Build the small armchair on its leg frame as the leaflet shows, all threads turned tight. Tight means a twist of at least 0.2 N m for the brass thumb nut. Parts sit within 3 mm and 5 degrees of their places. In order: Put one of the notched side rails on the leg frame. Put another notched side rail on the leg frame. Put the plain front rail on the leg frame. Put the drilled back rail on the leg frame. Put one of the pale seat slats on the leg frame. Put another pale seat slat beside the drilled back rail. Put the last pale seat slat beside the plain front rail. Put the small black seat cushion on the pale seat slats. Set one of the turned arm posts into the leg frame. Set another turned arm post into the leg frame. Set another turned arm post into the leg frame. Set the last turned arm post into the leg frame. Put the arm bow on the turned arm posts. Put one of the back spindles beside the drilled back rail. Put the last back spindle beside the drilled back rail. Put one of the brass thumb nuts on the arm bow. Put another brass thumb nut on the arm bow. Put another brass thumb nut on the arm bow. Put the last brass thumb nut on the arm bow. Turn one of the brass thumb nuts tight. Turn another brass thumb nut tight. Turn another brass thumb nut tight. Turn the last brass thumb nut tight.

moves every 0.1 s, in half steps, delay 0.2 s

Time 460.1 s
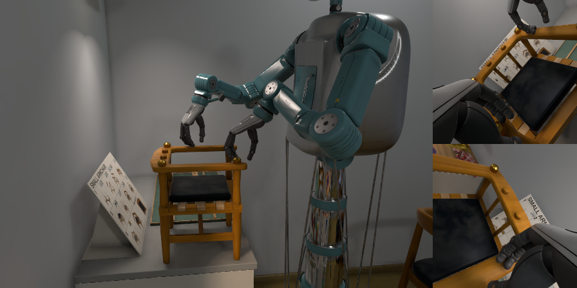C513 R480570576518598511419521445028t515525624i524568626m506569625e537533637 L519571520500600500599500489029t515475624i524433625m507428626e566540449

Ri503518501 L473502455m500500499
L479502454m500498500
L470502460t494493499
L488502476t496491498
L516502490t499496499
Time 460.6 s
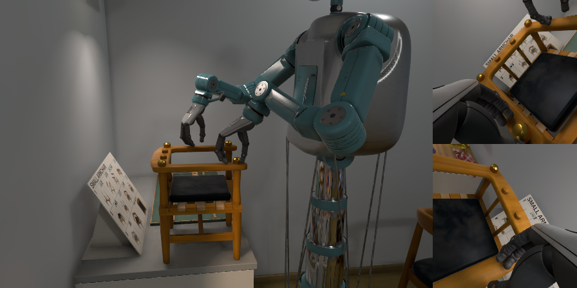C513 R480570576518598511419521445029t515525624i524569626m506569625e538533637 L511571511501600500599499489034t518481625i524432625m507433625e567536444

L520500497t501500500
Ri503519501
hold
L496502501
hold
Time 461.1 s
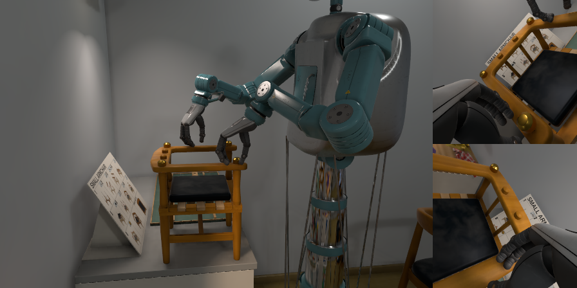C513 R480571576518598511419521445029t515525624i524569625m506569625e538533637 L512571508500600500599500489027t515474624i524432625m507432625e569534440

hold
L514502499
L533502498e517494486
Ri503518503 L528502516
L507502537
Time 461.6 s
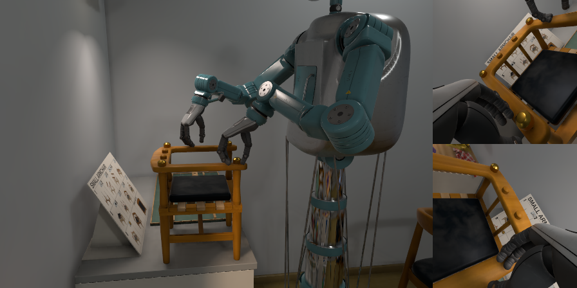C513 R480571576518598511419521445028t515525624i524569624m506568625e538533637 L514571508500600500599500489027t515474624i524432625m507432625e570534440

L500502551
L509502553
L517502545i500506499
L521502538i500502500
Ri503520502 L489502513m500508498
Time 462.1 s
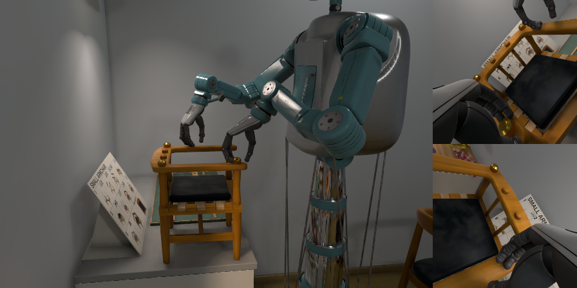C513 R480571576518598511419521445028t515525624i524567625m506569625e538533637 L517571517500600500599500489031t515474624i524431625m506426627e568538446

L443502485i500499500m499507498
L440502465m500502499
L469502456m500499500
L479502454m500498501
L471502455t494494499
